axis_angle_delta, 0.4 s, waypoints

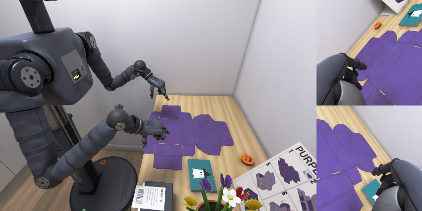R 470 -165 171, 15 8 -98, 87 47 17, 72, tips 15 -12 123, 15 106 124, 6 44 75, -10 40 66, -21 39 60. L 470 166 172, 16 -8 -98, -87 46 -17, 72, tips 15 12 123, 15 -106 124, 6 -44 74, -10 -41 66, -21 -39 60. Base. Camera 520 -613 660, -6 82 -57, 100 5 -4

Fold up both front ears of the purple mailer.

right position: -0.2 0.3 -0.5; rotation: -0.02 -0.02 1.00 1.0; gripper: 6.8; thumb: 0.0 0.4 0.1; index: 0.0 -0.4 0.1; middle: 0.0 0.0 0.0; ring: 0.0 0.0 0.0; little: 0.1 -0.1 0.0
left position: -0.1 0.5 -0.5; rotation: -0.02 -0.02 -1.00 1.0; gripper: 6.8; thumb: 0.0 -0.4 0.1; index: 0.0 0.4 0.1; middle: 0.0 0.0 0.1; ring: 0.0 0.0 0.0; little: 0.1 0.1 0.1
